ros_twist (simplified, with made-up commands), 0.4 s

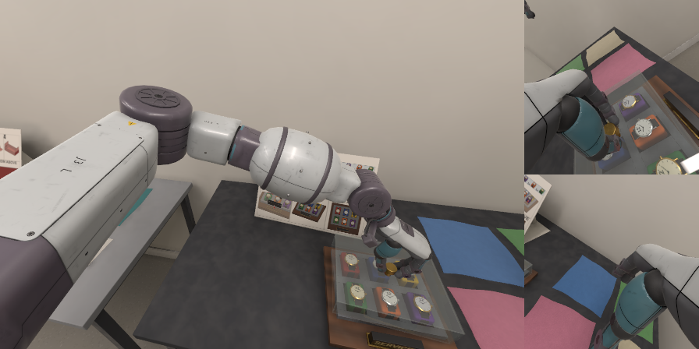R 538 -634 1178, 0 0 -100, 100 0 0, 119, tips 21 -13 152, 30 130 154, 6 130 155. L 552 -265 972, 1 -3 -100, 5 100 -3, 17, tips 20 -34 153, 29 -71 154, 6 -73 155. Base. Head 10 35. Camera 190 15 1485, 81 14 -57, 17 -98 0

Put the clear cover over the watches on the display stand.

right_twist: {linear: {x: 0.000, y: 0.000, z: 0.000}, angular: {x: 0.00, y: 0.00, z: 0.00}}
right_gripper: {position: 0.119}
right_thumb: {thumb_x: 0.000, thumb_y: 0.000, thumb_z: 0.000}
right_index: {index_x: 0.000, index_y: 0.000, index_z: 0.000}
right_middle: {middle_x: 0.000, middle_y: 0.000, middle_z: 0.000}
left_twist: {linear: {x: 0.001, y: 0.000, z: -0.015}, angular: {x: 0.00, y: 0.00, z: 0.00}}
left_gripper: {position: 0.002}
left_thumb: {thumb_x: 0.003, thumb_y: -0.002, thumb_z: 0.000}
left_index: {index_x: 0.000, index_y: 0.000, index_z: 0.000}
left_middle: {middle_x: 0.000, middle_y: 0.000, middle_z: 0.000}
cmd_vel: {linear: {x: 0.000, y: 0.000}, angular: {z: 0.000}}
head: {pan: 0.00, tilt: 0.00}
